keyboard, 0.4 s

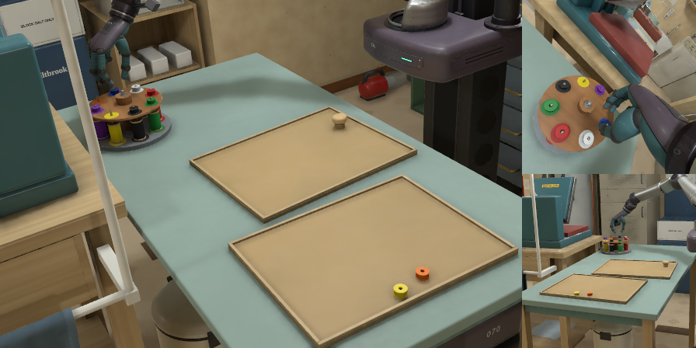R -408 591 1516, 0 100 0, -74 0 -67, 29, tips 15 24 124, 24 69 125, 7 69 125, -10 42 60, -22 40 55. Base. Camera 1501, -5 51 86, 100 10 0

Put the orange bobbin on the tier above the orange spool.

> d65 r4 s73 q1 ring 0 2 3 little 1 -2 5
